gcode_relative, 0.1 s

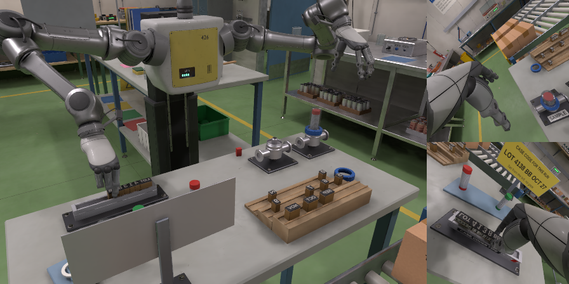R 513 -497 60, -1 0 -100, 100 -5 -1, 5, tips 16 35 134, 17 64 136, 7 49 67, -12 47 60. L 598 310 273, 0 0 -100, -100 0 0, 104, tips 9 10 133, 25 -112 135, 7 -113 135, -11 -113 131. Base. Camera 1262 -680 548, -75 50 -44, 56 83 -1

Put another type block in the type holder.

T1 G91 G1 X0.0 Y0.0 Z0.0 A0.0 B0.0 C0.0 S0.0
T1 M100 (thumb) -0.5 -6.9 2.4
T1 M100 (index) -1.1 6.2 2.3
